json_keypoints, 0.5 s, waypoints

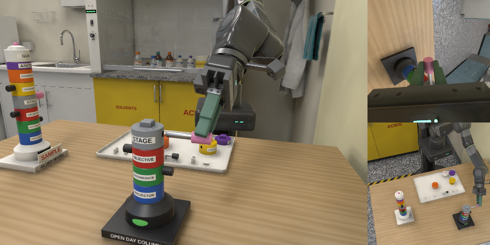R 854 -84 189, 61 -28 -74, 74 -12 66, 18. Base. Camera 1275 -80 331, -95 -8 -28, -9 100 1
{"arm": {"points": [780.8, -50.5, 277.9, 839.9, -81.8, 176.5, 868.3, -86.5, 201.7]}, "base": [0.0, 0.0, 0.000]}

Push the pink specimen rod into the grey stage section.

{"arm": {"points": [775.2, -81.9, 277.7, 834.7, -113.2, 176.6, 862.4, -117.7, 201.2]}, "base": [-0.1, -0.1, 0.000]}
